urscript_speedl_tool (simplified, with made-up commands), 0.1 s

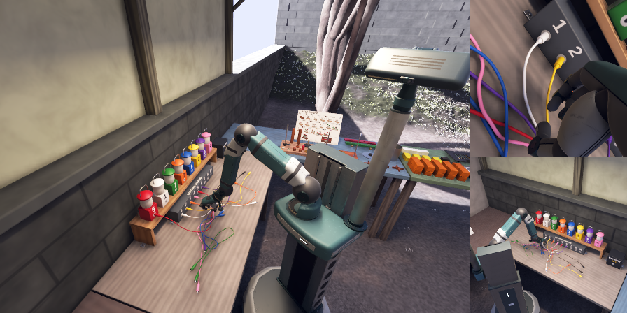R -138 952 987, 5 98 20, -96 0 26, 9, tips 18 29 106, 18 64 108, 6 43 75. Base. Camera 1752, 1 51 86, 100 -2 0

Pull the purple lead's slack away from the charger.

speedl(in_tool([0.060, 0.008, 0.094, -0.02, 0.02, -0.09]), a=5)
rq_move(245)
set_thumb([0.000, 0.000, 0.000])
set_index([0.000, 0.000, 0.000])
set_middle([0.000, 0.000, 0.000])
set_base([0.000, 0.000, 0.00])
